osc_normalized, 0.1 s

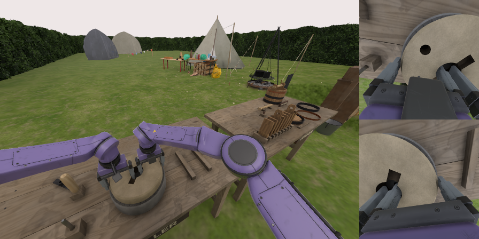R 513 117 112, 0 0 -100, 43 -90 0, 94. L 450 245 111, 0 0 -100, 43 -90 1, 94. Base. Camera 142 -2 614, 84 -3 -53, -4 -100 0

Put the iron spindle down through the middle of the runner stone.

[-0.012, -0.076, 0.093, 0.000, 0.000, 0.000, -1.00, -0.020, 0.065, 0.085, 0.002, -0.007, 0.027, -1.00, 0.000, 0.000, 0.000]
